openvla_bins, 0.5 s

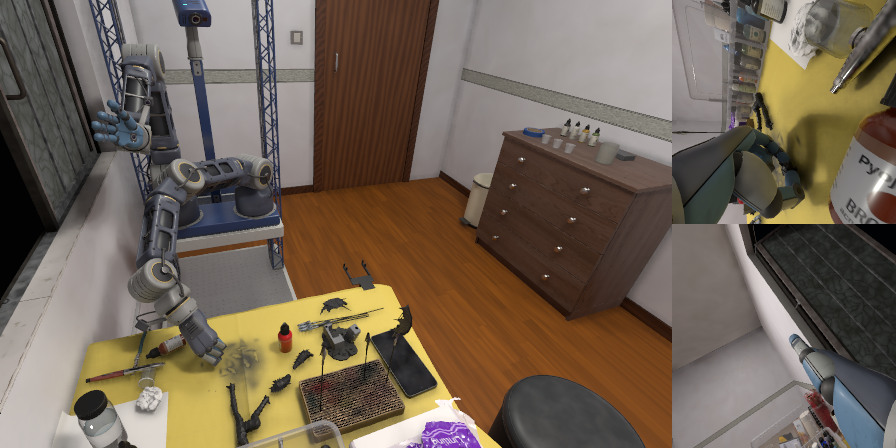R -356 -182 675, 91 14 -39, -41 9 -91, 24, tips 47 87 62, 22 118 84, 4 129 86, -15 122 81. L -260 289 788, 35 62 70, -58 -44 68, 5, tips 14 -24 91, 16 -47 92, 5 -37 55, -8 -34 50. Camera 1393, 4 -85 -52

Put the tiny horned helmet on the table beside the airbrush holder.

128 128 128 128 128 128 76 128 128 128 128 128 128 128 128 128 128 128 128 147 92 134 128 128 128 16 128 131 129 128 126 129 128 127 129 128 127 128
